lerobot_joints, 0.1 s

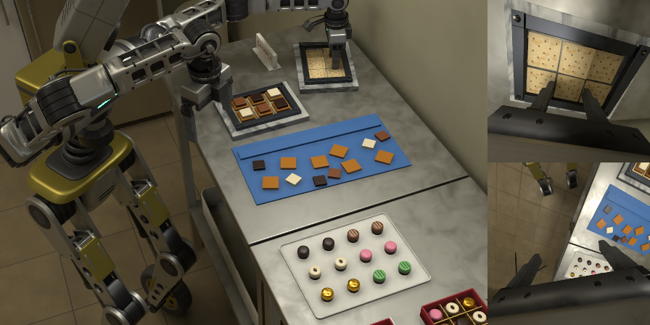R joints 136 4 -105 70 136 -97 63, 403 22 315, 0 0 -100, 0 100 0, 110. L joints 45 84 -41 52 85 -91 4, 319 693 37, 0 -1 -100, -62 78 -1, 54. Torso joints 397. Base. Camera 1203 -876 1329, -45 57 -69, 81 59 -4
{"right_j1.pos": 135.9, "right_j2.pos": 4.0, "right_j3.pos": -104.5, "right_j4.pos": 69.8, "right_j5.pos": 136.2, "right_j6.pos": -97.4, "right_j7.pos": 62.8, "right_grip.pos": 100, "left_j1.pos": 45.3, "left_j2.pos": 84.5, "left_j3.pos": -41.1, "left_j4.pos": 52.4, "left_j5.pos": 84.6, "left_j6.pos": -91.1, "left_j7.pos": 4.5, "left_grip.pos": 49, "t1.pos": 397.2, "forward.pos": 0.0, "left.pos": 0.0, "turn_left.pos": 0.0}

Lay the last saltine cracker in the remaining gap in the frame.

{"right_j1.pos": 136.0, "right_j2.pos": 4.0, "right_j3.pos": -104.5, "right_j4.pos": 69.8, "right_j5.pos": 136.2, "right_j6.pos": -97.4, "right_j7.pos": 62.8, "right_grip.pos": 100, "left_j1.pos": 46.6, "left_j2.pos": 84.5, "left_j3.pos": -40.5, "left_j4.pos": 52.5, "left_j5.pos": 83.6, "left_j6.pos": -92.7, "left_j7.pos": 4.5, "left_grip.pos": 49, "t1.pos": 397.2, "forward.pos": 0.0, "left.pos": 0.0, "turn_left.pos": 0.0}
